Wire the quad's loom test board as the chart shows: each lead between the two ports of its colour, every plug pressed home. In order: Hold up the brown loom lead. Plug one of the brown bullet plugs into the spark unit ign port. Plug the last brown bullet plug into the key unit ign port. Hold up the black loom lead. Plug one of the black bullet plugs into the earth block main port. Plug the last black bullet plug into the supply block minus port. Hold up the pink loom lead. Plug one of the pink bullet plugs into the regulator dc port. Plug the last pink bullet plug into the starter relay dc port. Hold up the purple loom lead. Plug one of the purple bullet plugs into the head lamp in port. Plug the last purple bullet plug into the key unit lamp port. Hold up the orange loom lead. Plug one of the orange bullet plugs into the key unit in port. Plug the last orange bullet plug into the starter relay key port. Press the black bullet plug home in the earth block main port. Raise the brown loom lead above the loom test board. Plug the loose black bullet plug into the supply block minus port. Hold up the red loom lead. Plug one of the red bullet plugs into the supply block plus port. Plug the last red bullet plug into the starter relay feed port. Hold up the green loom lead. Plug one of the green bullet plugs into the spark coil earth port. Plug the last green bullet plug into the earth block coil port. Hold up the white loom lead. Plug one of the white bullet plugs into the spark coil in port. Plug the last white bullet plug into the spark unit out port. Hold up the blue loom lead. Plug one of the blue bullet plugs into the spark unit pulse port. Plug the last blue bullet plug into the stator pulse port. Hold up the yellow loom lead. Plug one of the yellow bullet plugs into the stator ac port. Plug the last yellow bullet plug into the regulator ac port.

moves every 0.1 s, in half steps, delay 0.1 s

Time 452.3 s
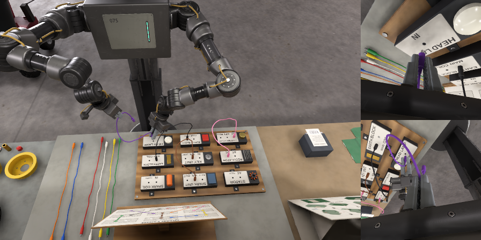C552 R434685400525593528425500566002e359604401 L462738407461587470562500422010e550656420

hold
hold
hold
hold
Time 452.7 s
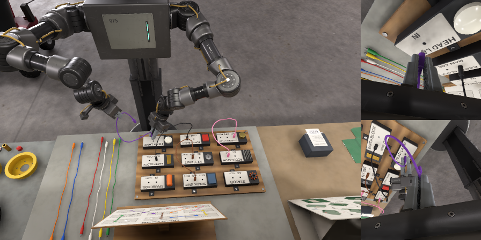C552 R434685400525593528425500566002e359604401 L462738407461587470562500422010e550656420

hold
hold
L500512500
L502524498
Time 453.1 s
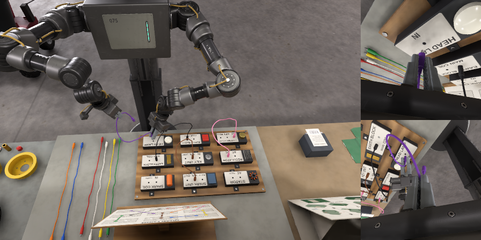C552 R434685400525593528425500566002e359604401 L462738407461587470562500422010e550657420

L502530500
L502526500
L502524500e496512504
L500526500500500498500
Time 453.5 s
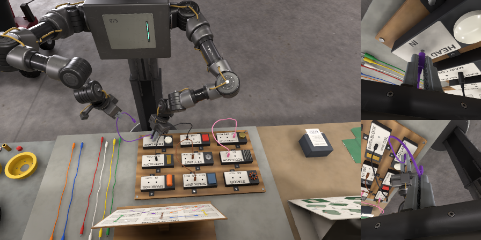C552 R434685401525593528425500566002e359604401 L463743407461587470562500422010e550660422

L500524500
hold
hold
hold
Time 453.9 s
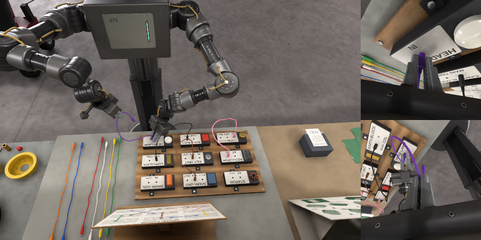C552 R434685401525593528425500566002e359605401 L463745407461587469562499422010e550661422

hold
L500504500
L500494500
hold
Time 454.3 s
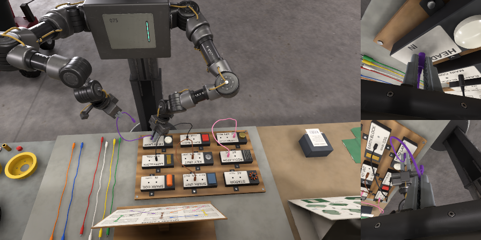C552 R434685401525593528425500566002e359605401 L463745407462587469562500422010e550660422

L500492500
hold
hold
hold
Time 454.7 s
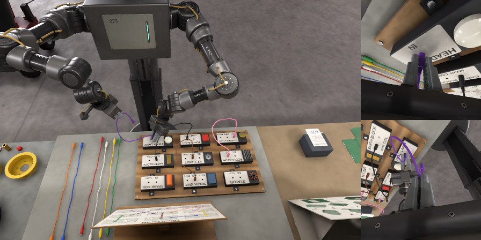C552 R434685400525593528425500566002e359604401 L463745407462588470562500422010e549660421

L500494500
hold
hold
L500486500
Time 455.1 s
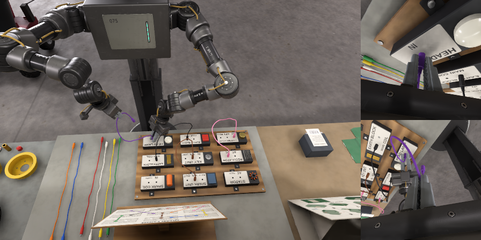C552 R434685400525593528425500566002e359604401 L463744407462588470562500422010e549660421

L500478500
L500472500
L500476500
L502490502
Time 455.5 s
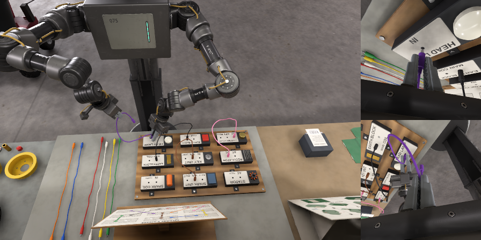C552 R434685400525593528425500566002e359604401 L463740406462587469562500422010e550657420

L502496502
hold
hold
hold
